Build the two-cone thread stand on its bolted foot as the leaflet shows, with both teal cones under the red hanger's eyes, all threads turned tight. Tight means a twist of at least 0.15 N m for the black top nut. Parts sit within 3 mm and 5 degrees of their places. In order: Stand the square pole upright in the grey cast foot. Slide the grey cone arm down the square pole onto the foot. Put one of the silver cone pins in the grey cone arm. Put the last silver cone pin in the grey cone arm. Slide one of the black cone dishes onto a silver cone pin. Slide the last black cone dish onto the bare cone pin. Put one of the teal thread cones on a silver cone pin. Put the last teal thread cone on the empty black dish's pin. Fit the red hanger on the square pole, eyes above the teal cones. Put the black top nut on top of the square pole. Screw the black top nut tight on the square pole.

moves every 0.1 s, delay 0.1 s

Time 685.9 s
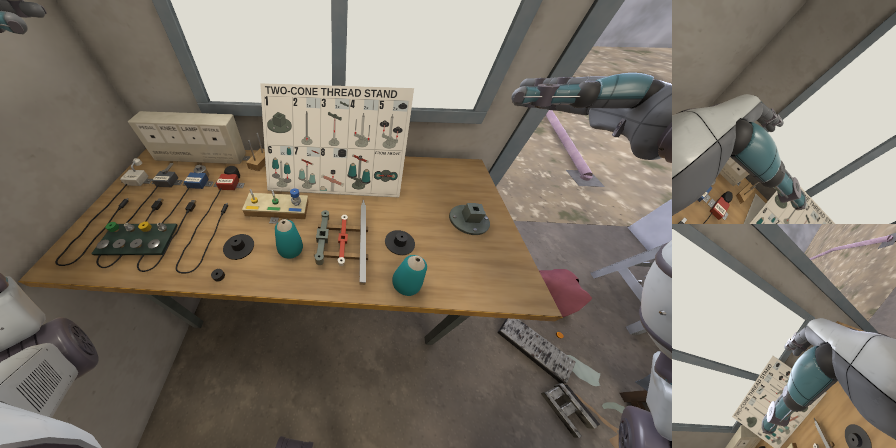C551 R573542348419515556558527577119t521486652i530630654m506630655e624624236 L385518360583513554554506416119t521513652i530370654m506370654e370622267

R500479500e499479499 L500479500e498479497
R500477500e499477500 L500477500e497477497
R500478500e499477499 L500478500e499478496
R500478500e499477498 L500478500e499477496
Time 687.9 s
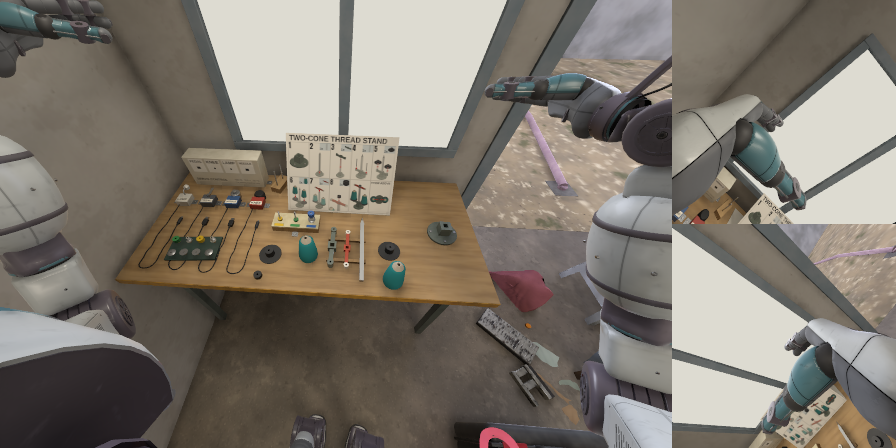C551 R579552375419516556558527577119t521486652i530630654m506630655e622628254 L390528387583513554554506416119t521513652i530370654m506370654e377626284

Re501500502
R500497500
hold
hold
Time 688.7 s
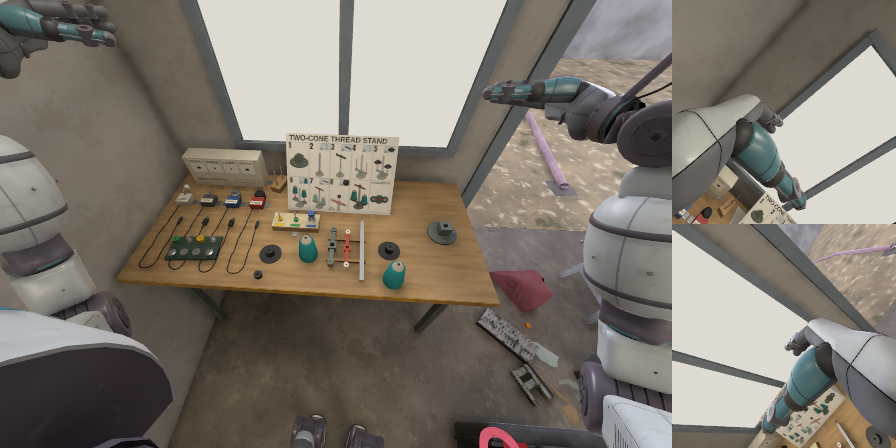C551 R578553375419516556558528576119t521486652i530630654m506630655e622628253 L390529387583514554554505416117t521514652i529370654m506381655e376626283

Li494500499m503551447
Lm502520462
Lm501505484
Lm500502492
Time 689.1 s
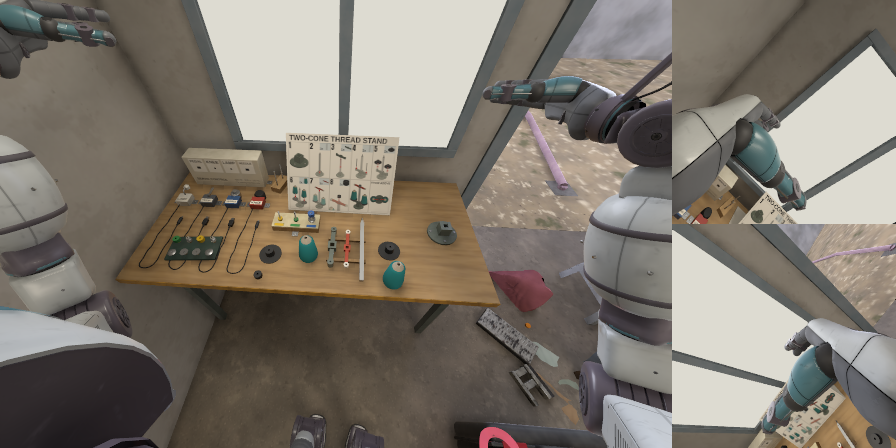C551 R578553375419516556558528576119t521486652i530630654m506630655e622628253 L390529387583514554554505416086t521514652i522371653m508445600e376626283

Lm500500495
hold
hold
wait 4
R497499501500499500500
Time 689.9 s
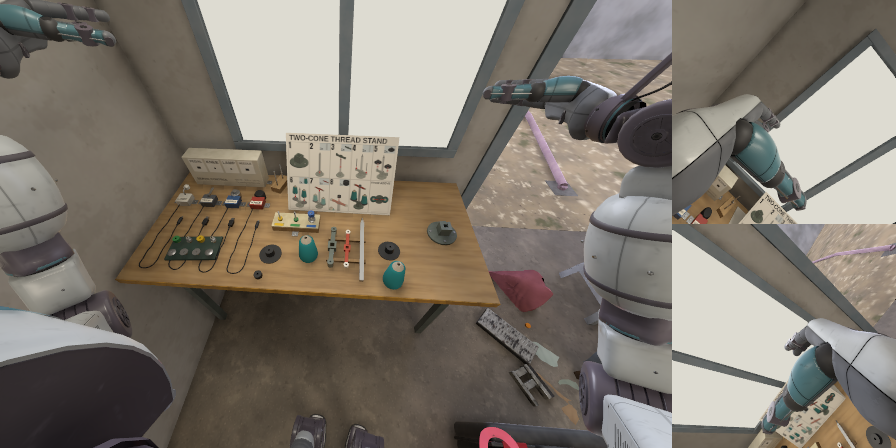C551 R578553375419516556558528576119t521486652i530630654m506630655e622628253 L390528387583514554554505416086t521514652i522371653m508445593e376625283

R493499502499498500500
R487499504499497501500
R482498505498496502500e501494509
R477498506497494502500e502491512
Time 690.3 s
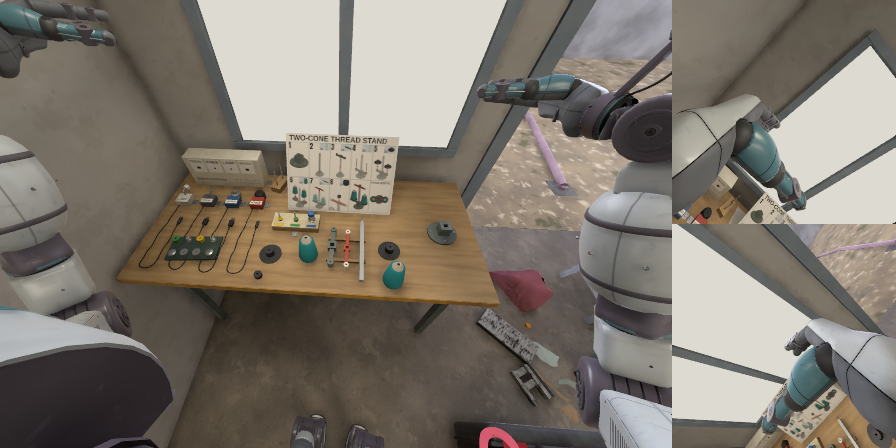C551 R574553376417515553555530578119t521486652i530630654m506630655e621627255 L390528387583514554554506416086t521514652i522371653m508445593e376625283

R473497507497493502500e502490515
R467498507497491503500e500490518
R463497507496491503500e501488520
R459496507495490503500e500485523
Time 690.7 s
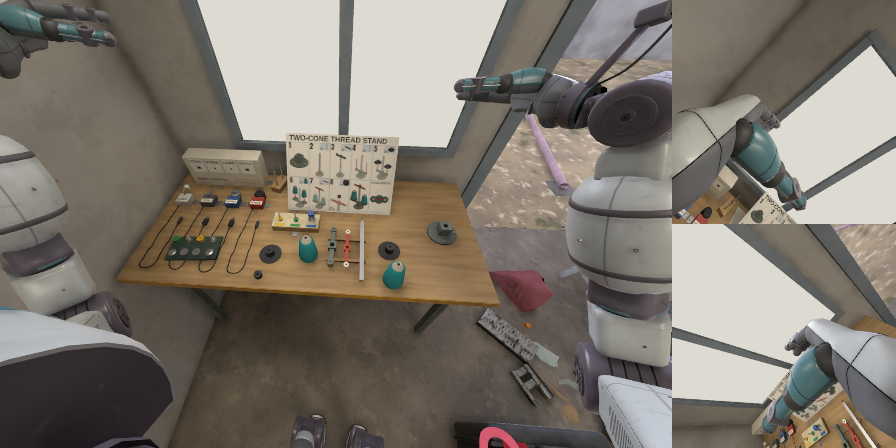C551 R562552378411514543545536582119t521486652i530630654m506630655e622624261 L390529387583514554554505416086t521514652i522371653m508445593e376626283

R455497506494489502500e500483525
R453499505492488502500e500481526
R451500503491488502500e500479527
R449500501491488501500e500477527
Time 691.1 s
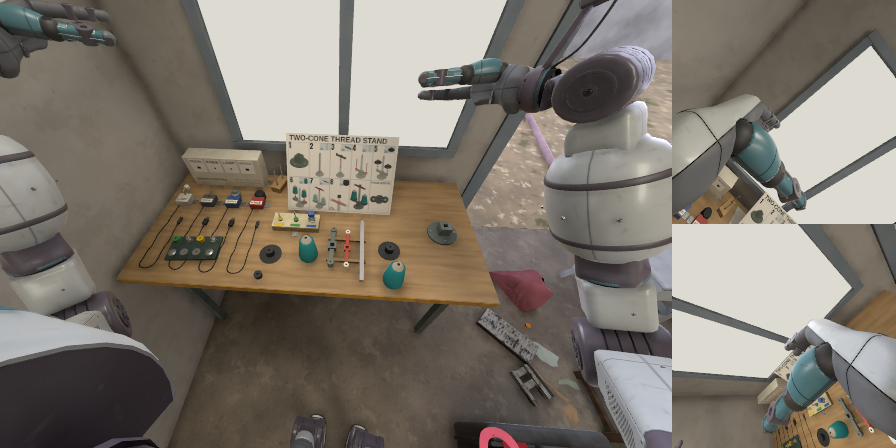C551 R542551380405515526530545584119t521486652i530630654m506630655e622617271 L390528387583514554554505416086t521514652i522371653m508445593e376625283

R449502500490488500500e500475527
R449503498489488499500e500472528
R450505496489489499500e500470528
R452508494488489498500e500469527
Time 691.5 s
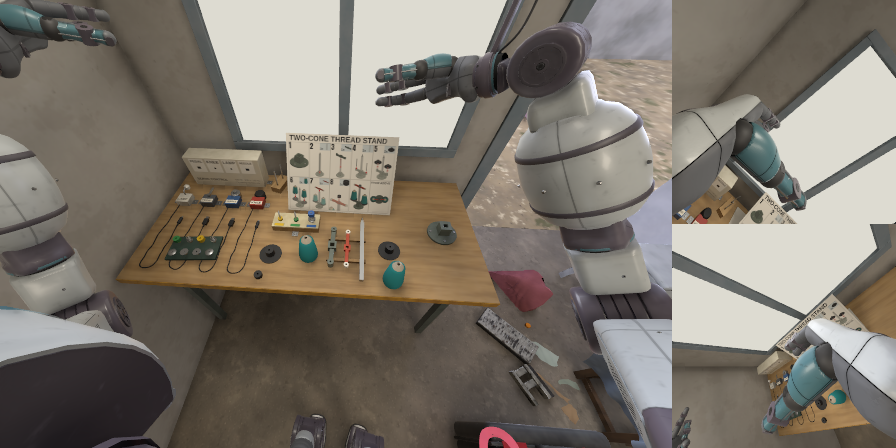C551 R520552379402517507516558580119t521486652i530630654m506630655e621607283 L390529387583514554554506416086t521514652i522371653m508445593e376625283

R455509493487490497500e499467527
R458510492486491495500e498464526
R462513492486492494500e498463524
R467514492486493494500e499462522
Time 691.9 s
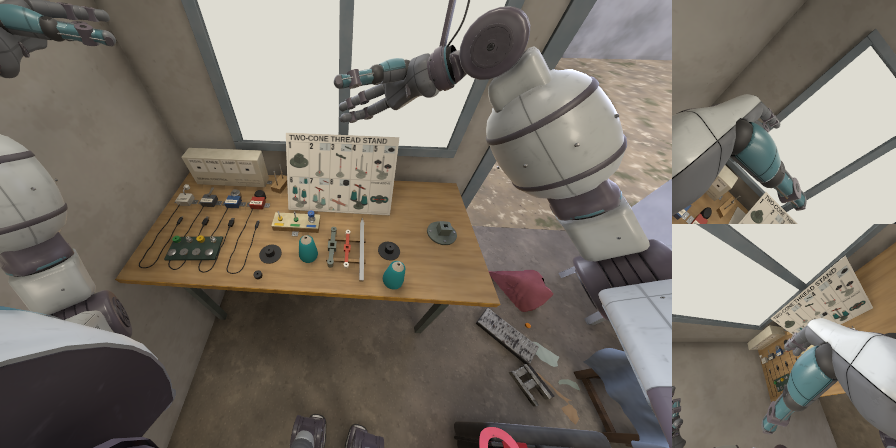C551 R502557375403521490509572569119t521486652i530630654m506630655e621593294 L390528387583514554554506416086t521514652i522371653m508445593e376626283

R471516492486494493500e499462521
R476517492486495492500e498462519
R481516493487497492500e498461517
R485517494487498491500e498461515
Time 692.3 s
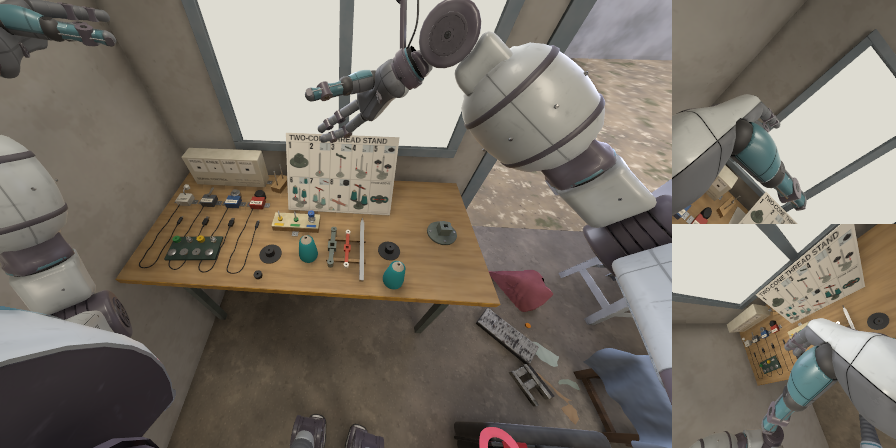C551 R490564371406527477511583554119t521486652i530630654m506630655e620578303 L390528387583514554554506416086t521514652i522371653m508445593e376626283

R490517496487499491500e497463513
R494515497488501491500e497463511
R497515498489502491500e498464509
R500515499490502492500e498467508
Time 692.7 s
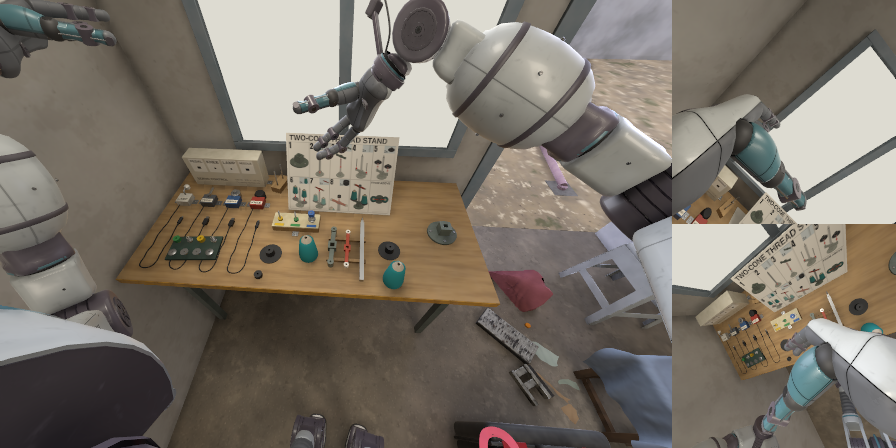C551 R486571369410533472522590538119t521486652i530630654m506630655e619563308 L390529387583514554554506416086t521514652i522371653m508445593e376626283

R503512500491502492500e498469507
R505510501492503492500e497470505
R506509502492503493500e497472504
R507508502493503494500e497475503
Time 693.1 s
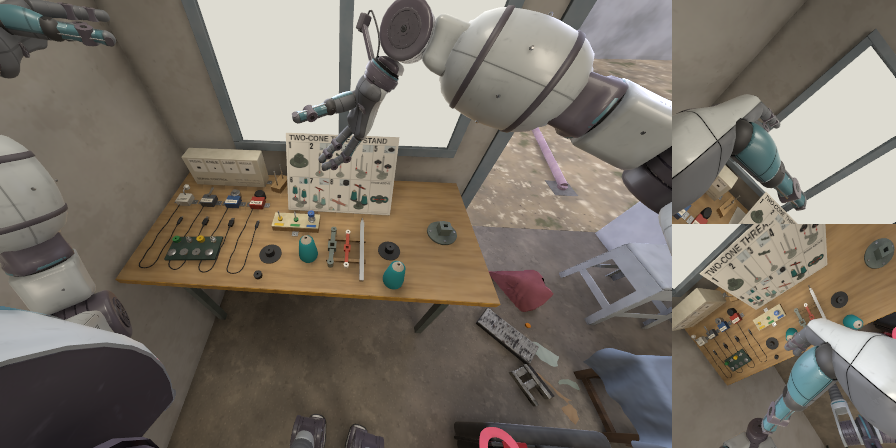C551 R487576369413539471532591525119t521486652i530630654m506630655e618550311 L390528387583514554554506416086t521514652i522371653m508445593e376626283

R507508502494503494500e498479502
R506505502496503495500e498481502
R506504502496503496500e498484501
R505504501497502496500e498489501
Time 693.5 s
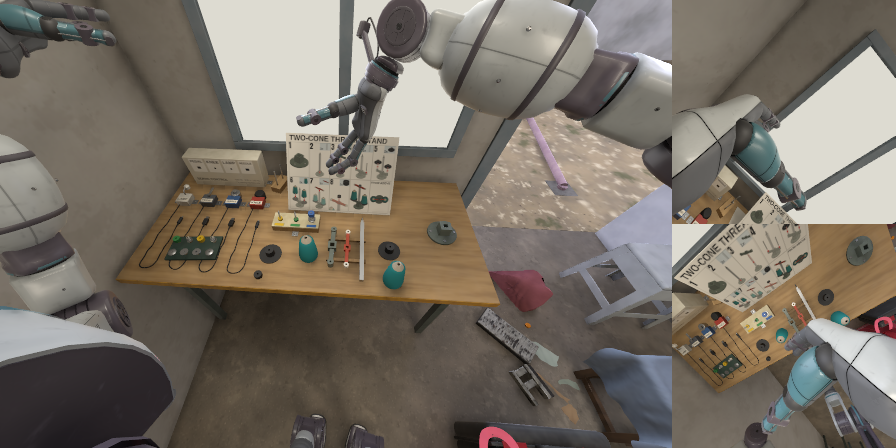C551 R490579370414543471540590515119t521486652i530630654m506630655e617540312 L390528387583514554554506416086t521514652i522371653m508445593e376625283

R504501502498502497500e499490501
R502501501e499494501
hold
hold
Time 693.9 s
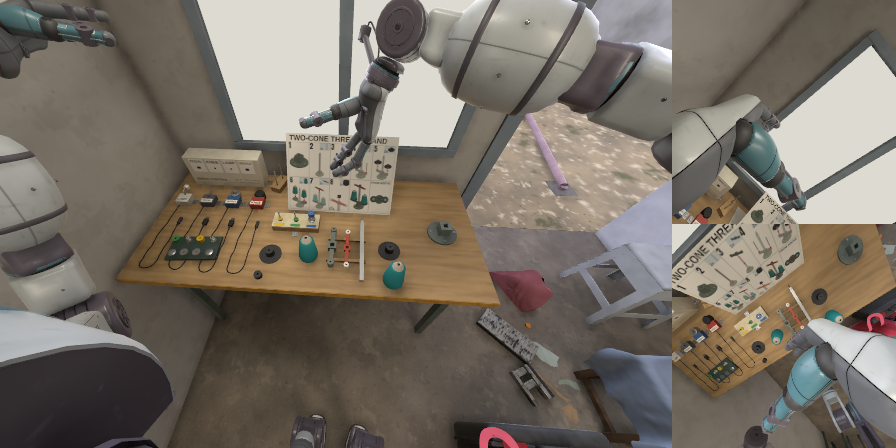C551 R492580370415545472543589512119t521486652i530630654m506630655e617537312 L390529387583514554554505416086t521514652i522371653m508445593e376625283

hold
hold
hold
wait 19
R505514501499501494500t500502501i500498501m500498500
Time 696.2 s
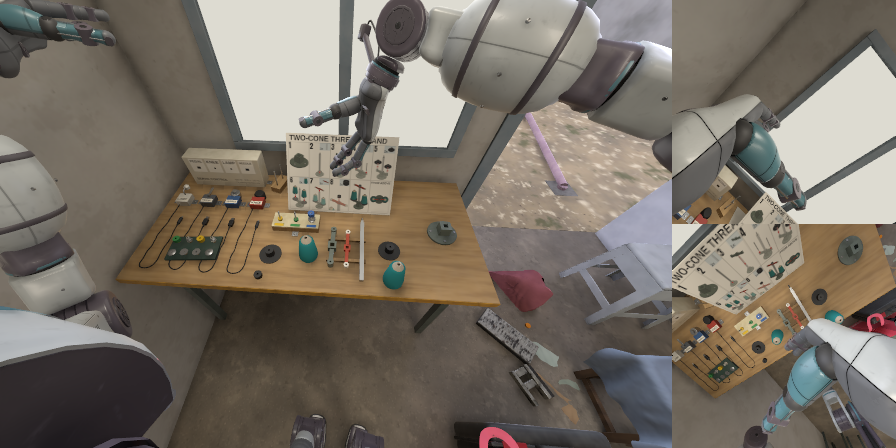C551 R492580370415545472543589512119t521486652i530630654m506630655e617537312 L390528387583514554554506416086t521514652i522371653m508445593e376625283

R510529501498501489500t500505501i500494501m500494500
R513541502498502484500t500508501i500492501m500491500
R516547502497502481500t500510501i500491500m500490500e485495509
R517550502497502480500t500511500i500491500m500490500e481495511
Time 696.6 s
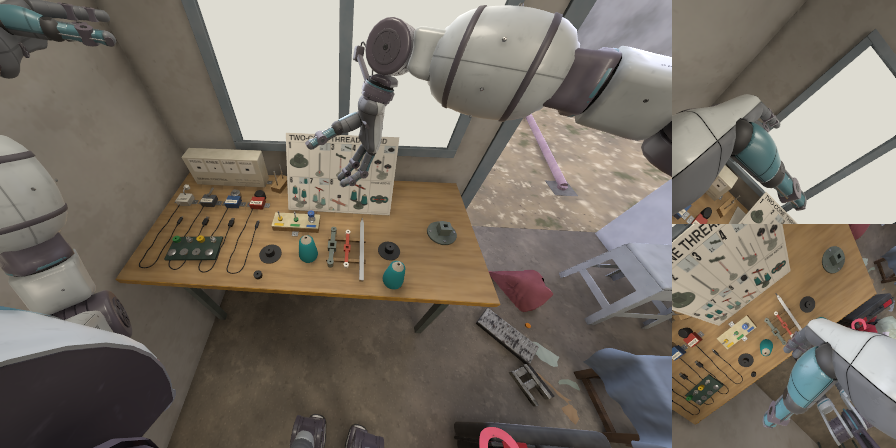C551 R496594371423558472558581508108t522493653i530622655m506623654e614536314 L390528387583514554554505416086t521514652i522371653m508445593e376625283

R517553502497502479500t500511500i500490500m500489500e478498513
R518555502497502478500t500510500i500490500m500489500e475502515
R517554502497502478500t500510500i500490500m500489500e472504515
R517553503498503478500t500511500i500490500m500489500e469507515
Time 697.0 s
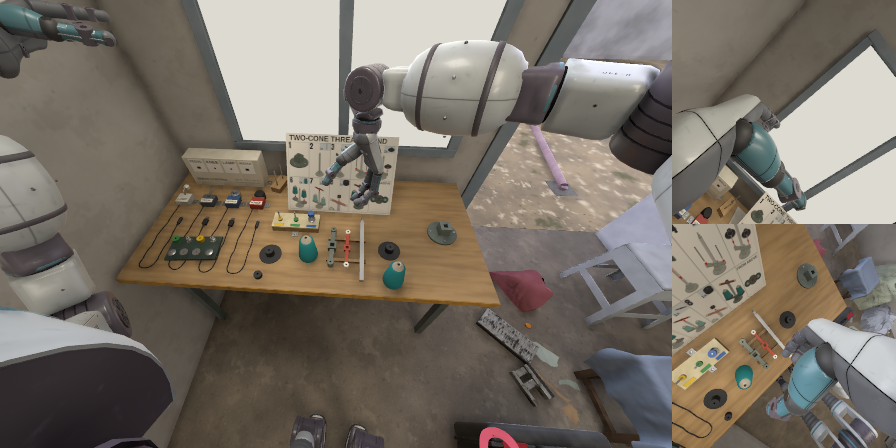C551 R505617371443577471580561503081t522507653i530608655m506609654e605536319 L390528387583514554554505416086t521514652i522371653m508445593e376625283

R516554503498503478500t500510500i500489500m500489500e466510515
R516556502497502478500t500510500i500489500m500489500e463515516
R516554502497502479500t500509500i500489500m500490500e461519515
R515550502498502480500t500509500i500489500m500490500e462521512
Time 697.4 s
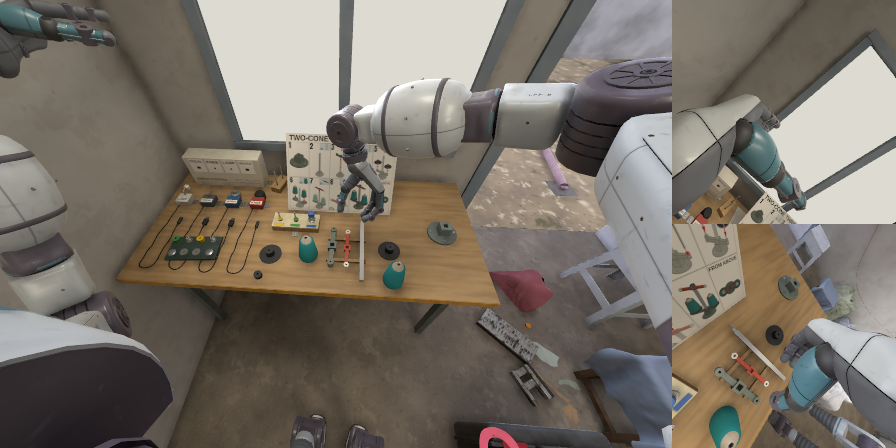C551 R513640373467589469594534498054t522520653i530595655m506594655e592541325 L390528387583514554554505416086t521514652i522371653m508445593e376625283

R513546502499502482500t500509500i500489500m500490500e463522510
R512541502499501484500t500510500i500494500m500495500e466522508
R510535501499501486500t500509500i500495500m500495500e470522506
R508527501499501489500t500504500m500496500e475518503
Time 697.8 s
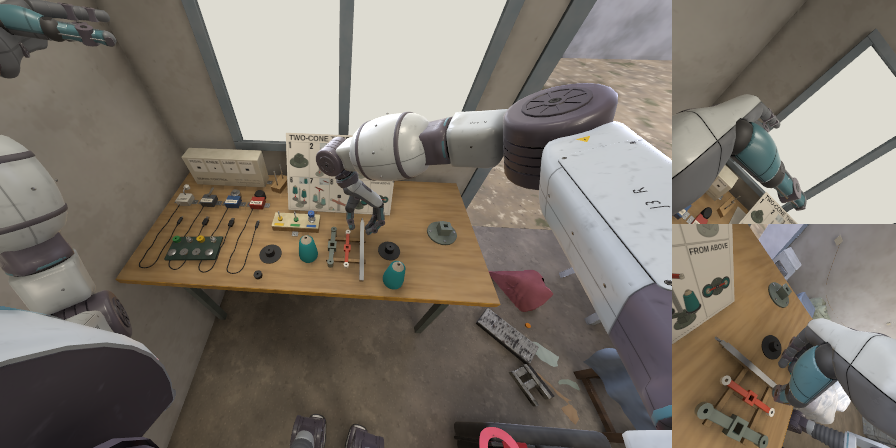C551 R520659373489594467599510495032t522531654i530583655m506584655e577550329 L390529387583514554554505416086t521514652i522371653m508445593e376625283

R505521500499501492500t500501499i500497499m500499499e481514502
R503512500t500507498i500494498m500497499
R501505500500500498500t500501500i501500500m500499500
Ri500502501
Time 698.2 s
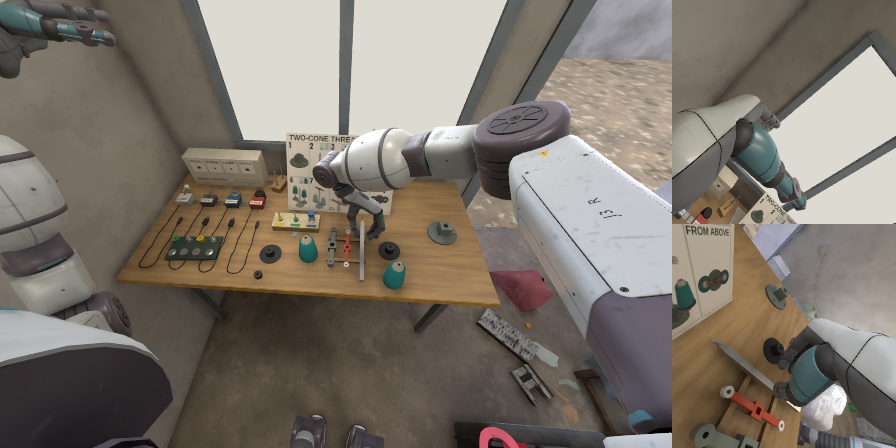C551 R522666373497594465600500493022t522537652i530578654m506581654e569556330 L390529387583514554554505416086t521514652i522371653m508445593e376625283

hold
hold
hold
R500500500
hold
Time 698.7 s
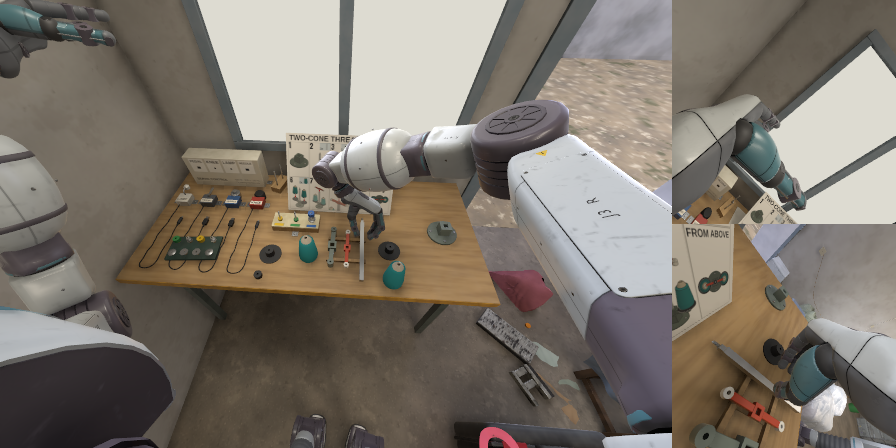C551 R522666374498594466600500493025t522535653i530580655m506581654e569556330 L390528387583514554554505416086t521514652i522371653m508445593e376625283

hold
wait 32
R500513498
R500527496500501500500
R500533495
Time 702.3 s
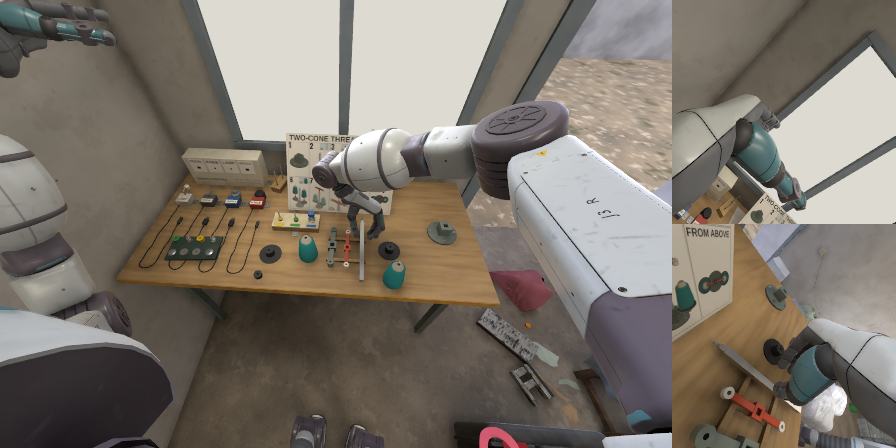C551 R522667374498594466600500493025t522535653i530580655m506581654e568557330 L390528387583514554554506416086t521514652i522371653m508445593e376625283

R500528497
R500522498e494512498
R501518498e495509499
R500509499e498504499
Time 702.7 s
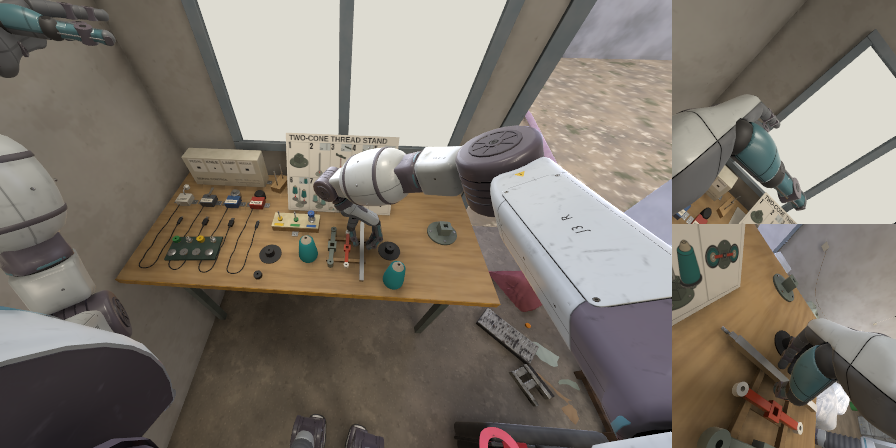C551 R522680372498594465600500492025t522535653i530580655m506581654e566566329 L390528387583514554554505416086t521514652i522371653m508445593e376625283

hold
hold
hold
hold
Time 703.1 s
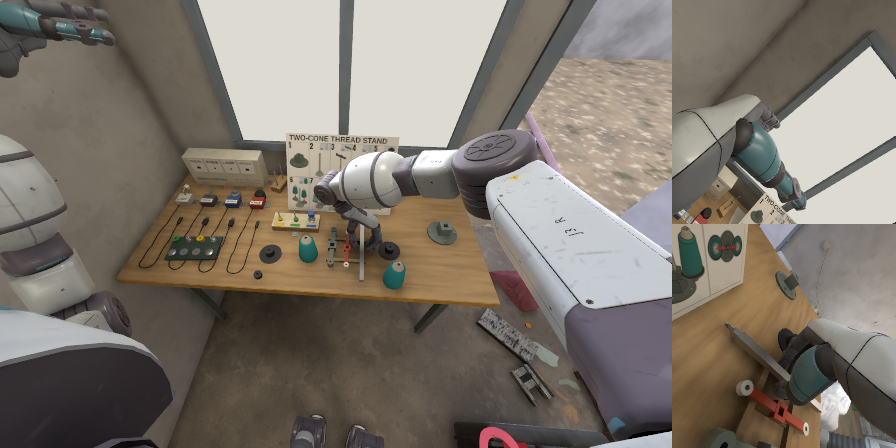C551 R522682372498594466600500492025t522535653i530580655m506581654e565567329 L390528387583514554554506416086t521514652i522371653m508445593e376625283

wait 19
Rt500503500i500496500m500497500
Rt500505500i500494500m500495500
Ri500494500
Rt500504500i500494500m500495500
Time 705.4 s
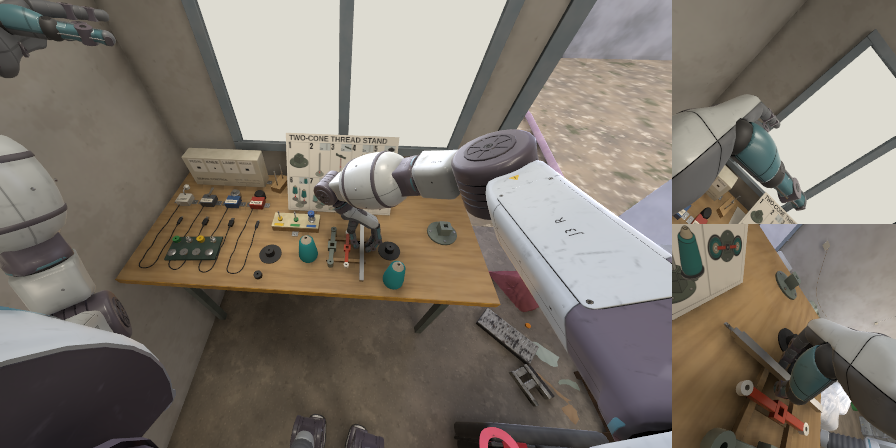C551 R522682372498594466600500492019t522538653i530577655m506578654e565567329 L390528387583514554554506416086t521514652i522371653m508445593e376625283

Rt500504500i500494500m500495500
Rt500504500i500493500m500495500
Rt500501500i500497499m499500500
Rt501512496i500491496m500497498
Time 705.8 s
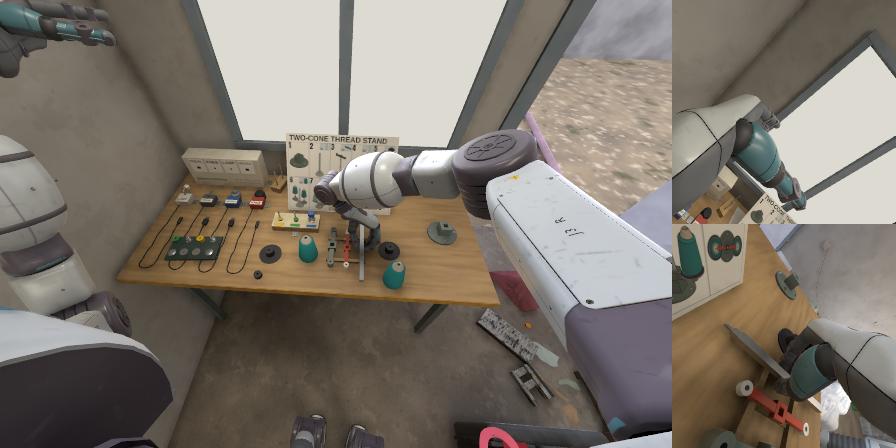C551 R522682372498594466600500492011t522541654i530572656m506573655e565567329 L390528387583514554554506416086t521514652i522371653m508445593e376625283

Rt502523492i500485494m500494497
Rt503531488i499479492m501491496
Rt503529488i499480491
Rt503529488i499479491m501490496
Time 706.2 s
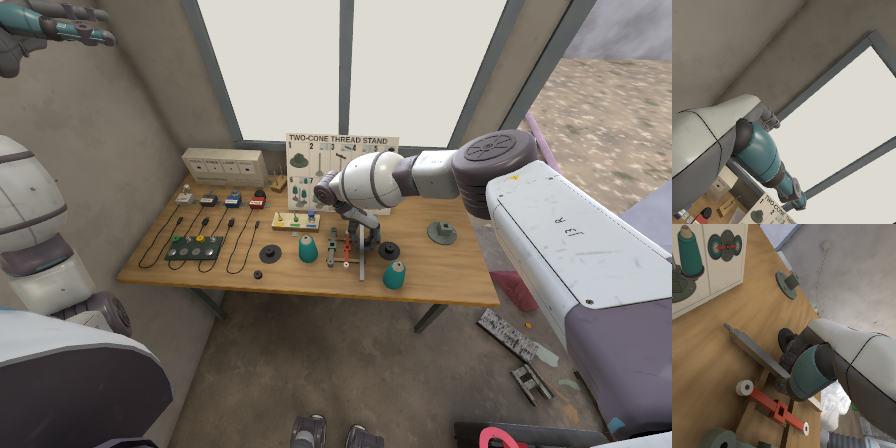C551 R522682371498594466600500492008t522543653i530571655m506572654e565567329 L390528387583514554554505416086t521514652i522371653m508445593e376625283

hold
hold
hold
hold
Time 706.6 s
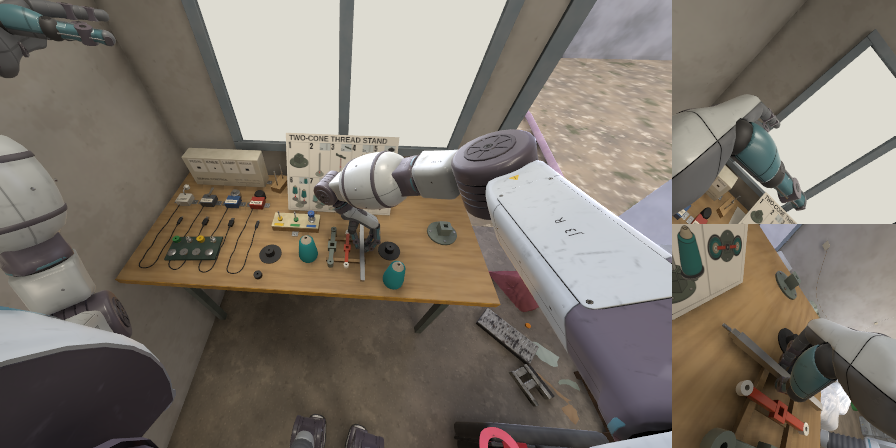C551 R522682371498594466600500492008t522543653i531570655m506572654e565567329 L390528387583514554554506416086t521514652i522371653m508445593e376625283

hold
hold
hold
hold
hold
hold
hold
hold
hold
Rt504529489
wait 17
Rt505529488i498479491m500490495
hold
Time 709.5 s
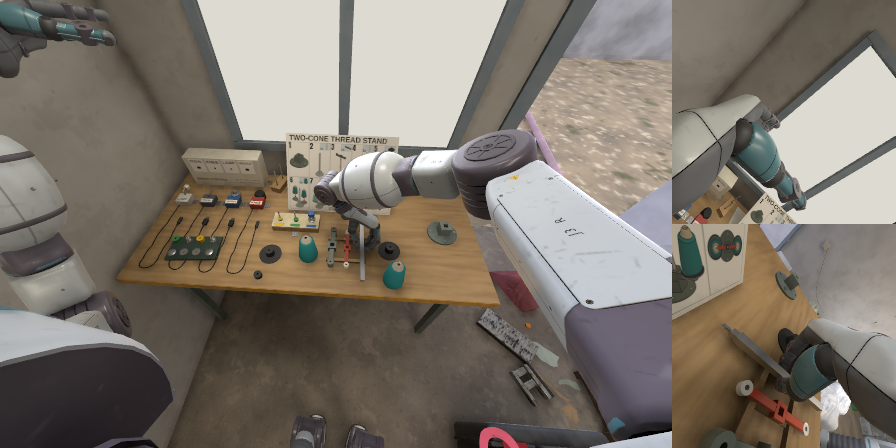C551 R522682371498594466600500492008t522543653i531570655m506572654e565567329 L390528387583514554554506416086t521514652i522371653m508445593e376625283

hold
hold
hold
R500483500
R501466502500500502500
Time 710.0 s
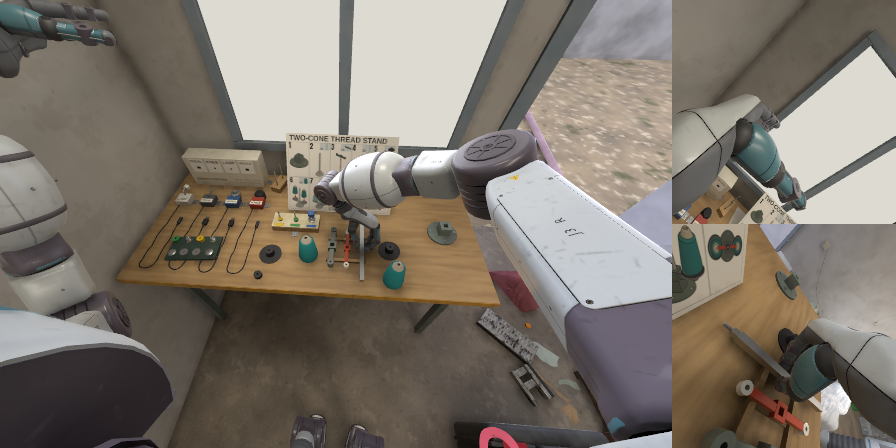C551 R522682371498594466600500493008t522543653i531571655m506572654e565567329 L390528387583514554554505416086t521514652i522371653m508445593e376625283

R505456512501496508500e526466500
R510459519501491515500e535467497
R513464527501488520500e542474493
R514472531500487523500e544484490
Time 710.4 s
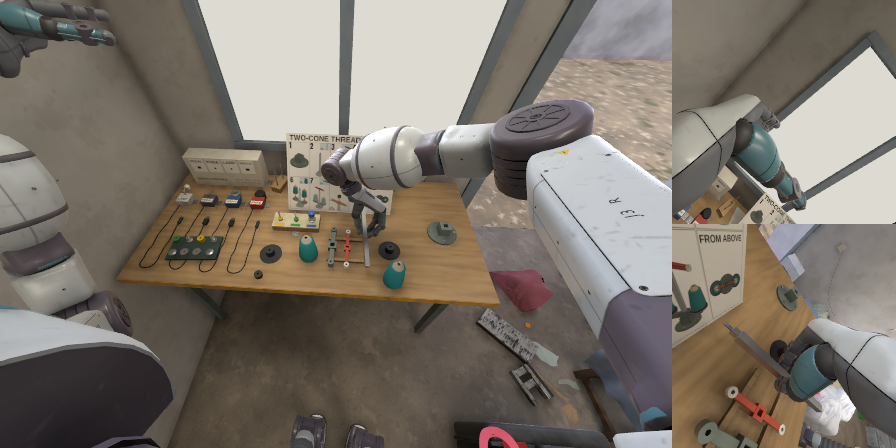C551 R524665378487593466599514501008t522543653i531571655m506572654e575555329 L390528387583514554554506416086t521514652i522371653m508445593e376626283

R517476532501486524500e545490487
R520474531504486524500e547491484
R525469530507486524500
R530468526508486523500
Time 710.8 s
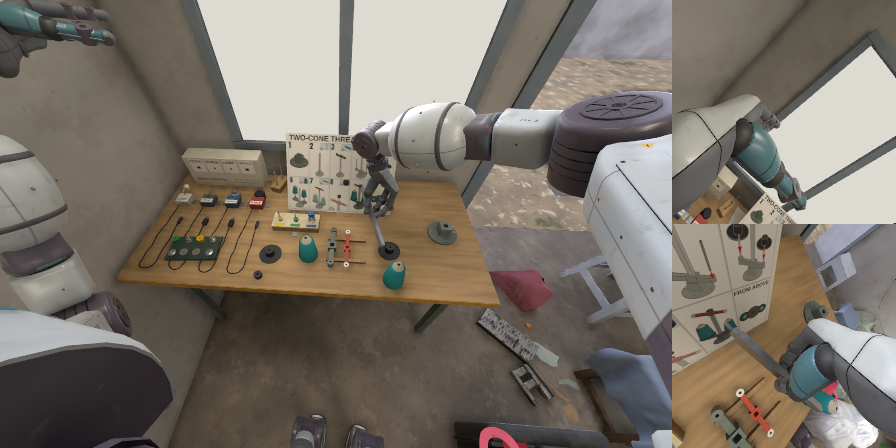C551 R531654390464586464587545522008t522543653i531571655m506572654e593550324 L390528387583514554554506416086t521514652i522371653m508445593e376625282

R535467524510487523500
R538466524512488523500
R541466522513488522500e548503468
R542465520514488521500e543505468
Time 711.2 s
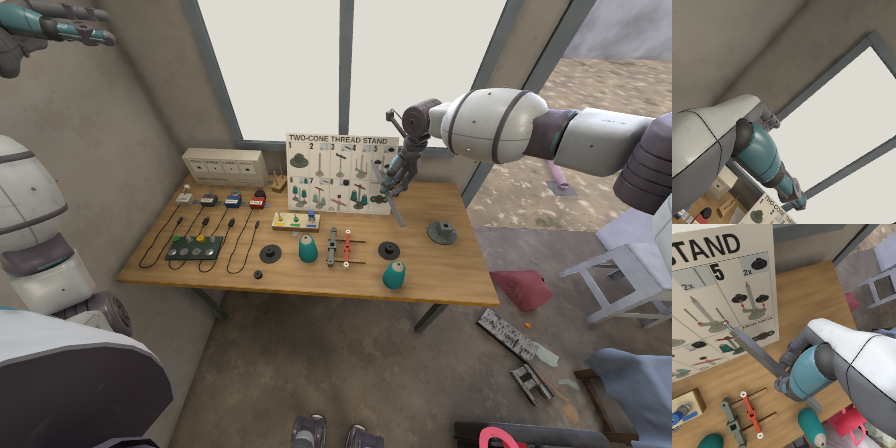C551 R544639401445576466562565544008t522543653i531571655m506572654e614549314 L390528387583514554554506416086t521514652i522371653m508445593e376626283

R544466518515489521500e541510466
R546470513517490521500e538517465
R547479506518491520500e537522461
R546483501520492519500e535525459
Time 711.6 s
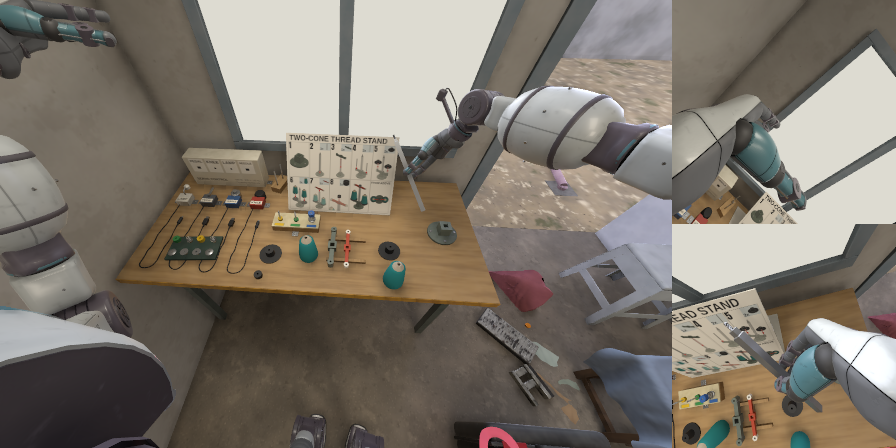C551 R561626407429565471533566567008t522543653i531571655m506572654e631553300 L390529387583514554554505416086t521514652i522371653m508445593e376626283

R545494494521494518500e533532456
R545500489522495517500e530536452
R545505484524497516500e526538449
R543511479524498515500
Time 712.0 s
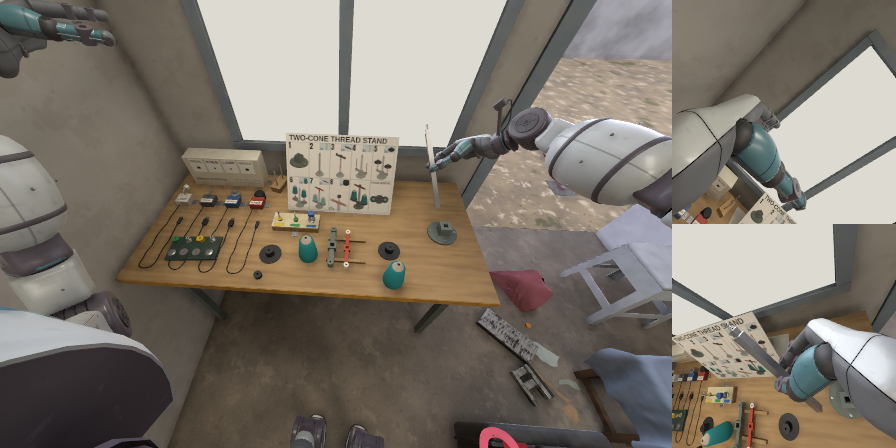C551 R579622405418554482512547587008t522543653i531571655m506572654e644564282 L390528387583514554554506416086t521514652i522371653m508445593e376625283

R540517476523499513500
R536519475522500512500
R531519477519501511500
R525519479516501509500
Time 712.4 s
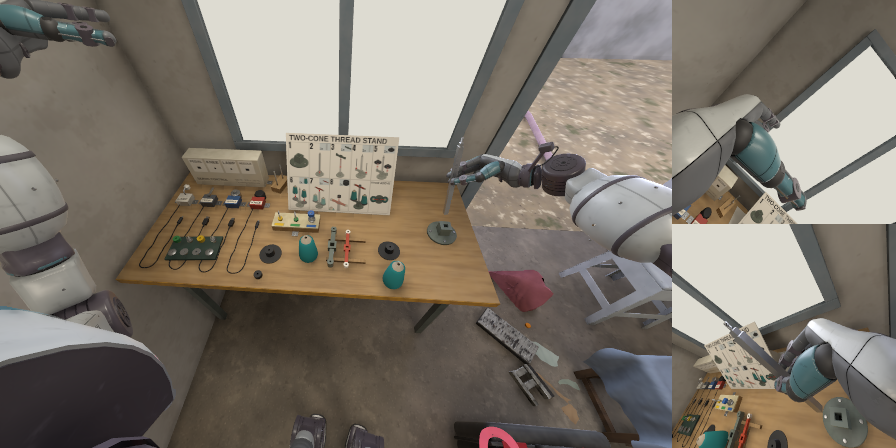C551 R595628396410542496504517598008t522543653i531571655m506572654e651582263 L390528387583514554554506416086t521514652i522371653m508445593e376626283

R519516482513501507500
R515513486510501505500e494528480
R509508492505501503500e494519489
hold
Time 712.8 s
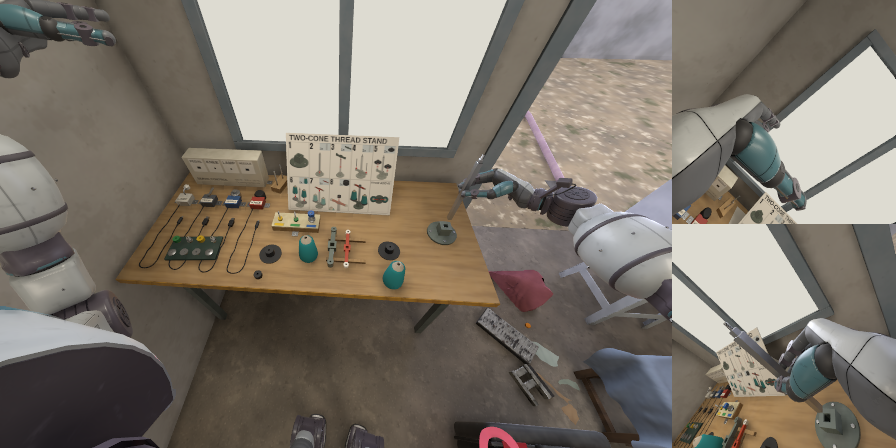C551 R603634390406535505505500600008t522543653i531571655m506572654e650595251 L390528387583514554554506416086t521514652i522371653m508445593e376625283

hold
hold
hold
hold
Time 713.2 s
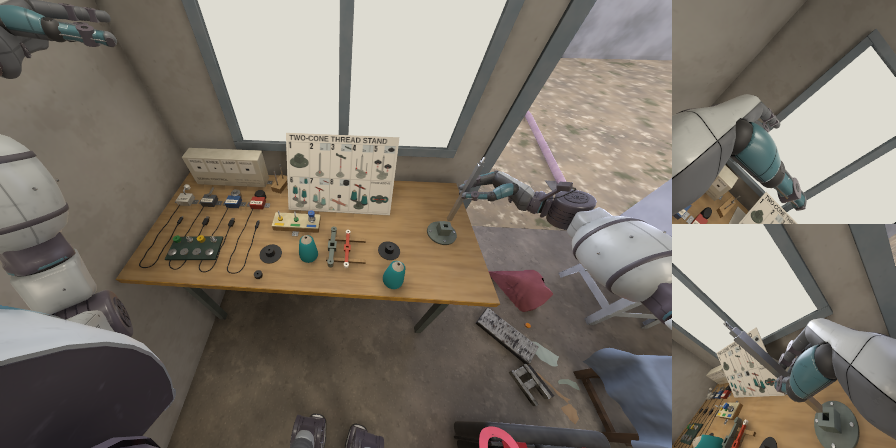C551 R603634390406534505505500600008t522543653i531571655m506572654e649597250 L390529388583514554554505416086t521514652i522371653m508445593e376626283

R499499500
R499499500
hold
hold
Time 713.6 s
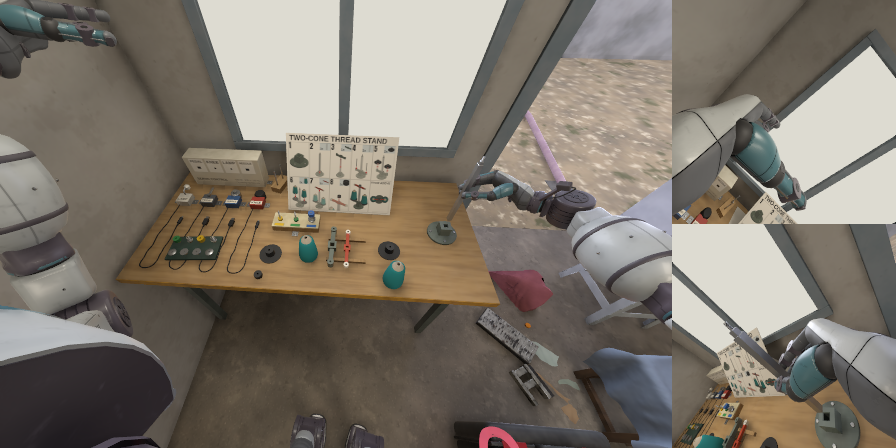C551 R602634390406534505505500600008t522543653i531571655m506572654e649597251 L390529387583514554554506416086t521514652i522371653m508445593e376626283

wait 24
Rt504529489i498478491
hold
hold
hold
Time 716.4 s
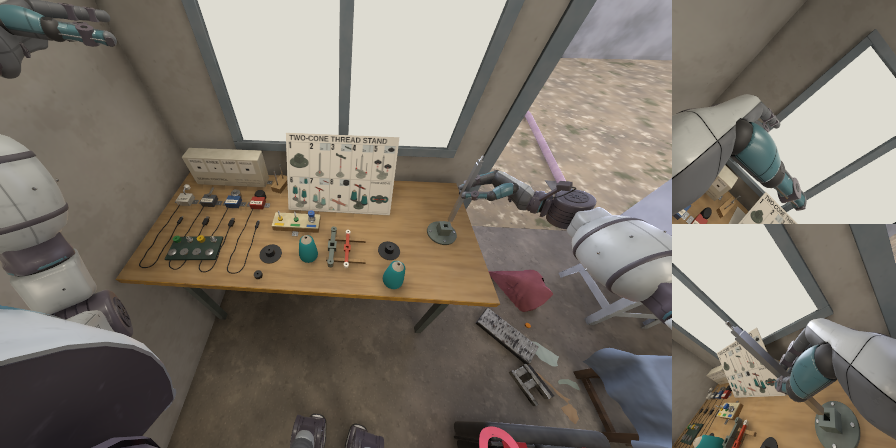C551 R602634390406534505505500600008t522543653i528571655m506571654e649597251 L390529387583514554554506416086t521514652i522371653m508445593e376626283

hold
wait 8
Rt503529489m501492497
hold
hold
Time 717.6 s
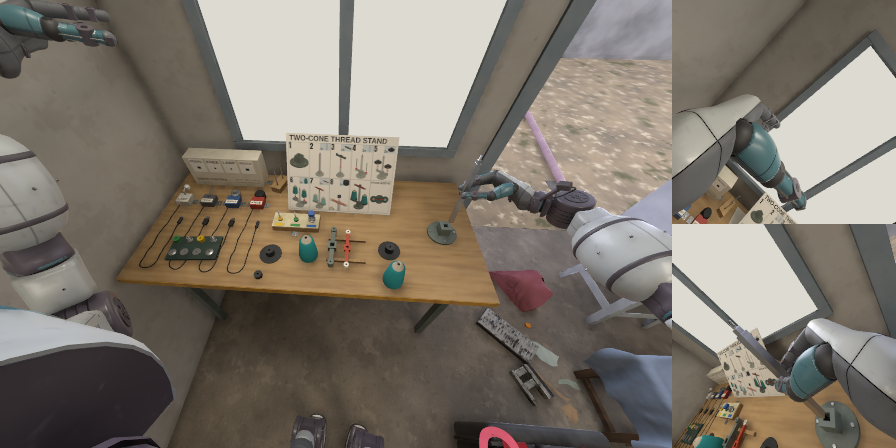C551 R602634390406534505505500600008t521543653i527571655m506571653e649597251 L390529387583514554554506416086t521514652i522371653m508445593e376626283

hold
hold
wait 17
R500507498500502500500
R500514496500503500500
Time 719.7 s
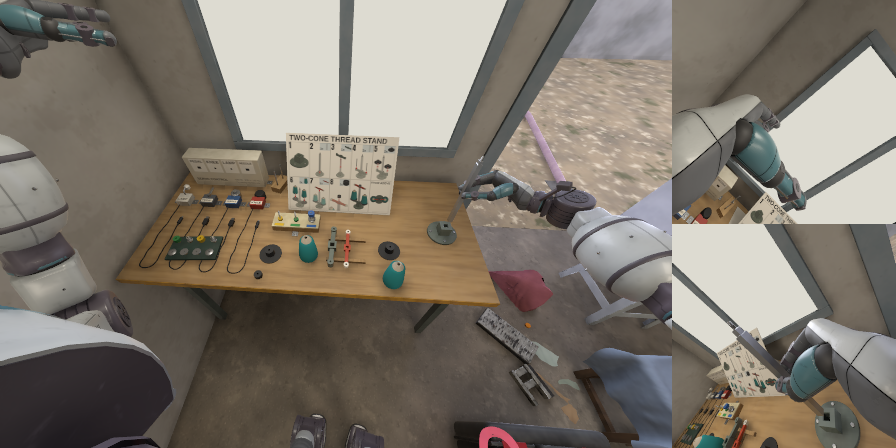C551 R603634390406534505505500600008t521543653i527571655m506571654e649597251 L390529387583514554554506416086t521514652i522371653m508445593e376626283

R500516496500503500500
R500510498501502500500
R500506499
R500502500500501500500
